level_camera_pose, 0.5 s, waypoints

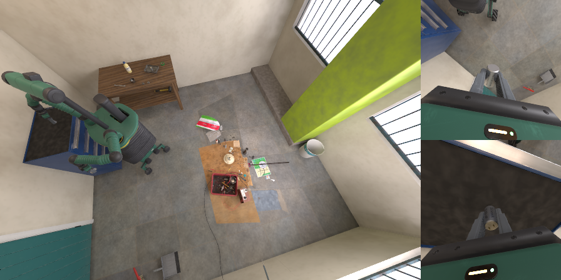R -1742 1337 774, -20 96 -19, 70 0 -71, 26. L -1128 1340 241, -13 98 -16, 78 0 -63, 26. Base. Camera 2402, -1 92 38, 100 1 0
R064834444480596481570500429026 L218835310487598484578500437026 B500500500

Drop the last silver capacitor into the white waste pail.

R064834444480596480570500429000 L218835311487598484578500437000 B503506512
